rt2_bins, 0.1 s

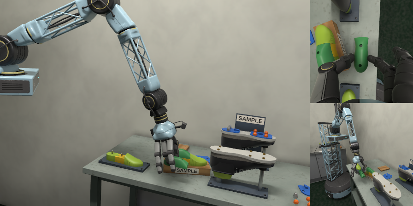R 773 -340 104, 33 -15 -93, -60 -80 -8, 34, tips 0 -31 175, 30 96 175, 0 27 177, -30 98 175. Camera 316 -1562 629, 27 94 -21, 96 -26 7

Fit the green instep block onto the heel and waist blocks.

0 114 142 135 128 128 128 222 128 128 128 128 128 128 128 128 128 128 128 128
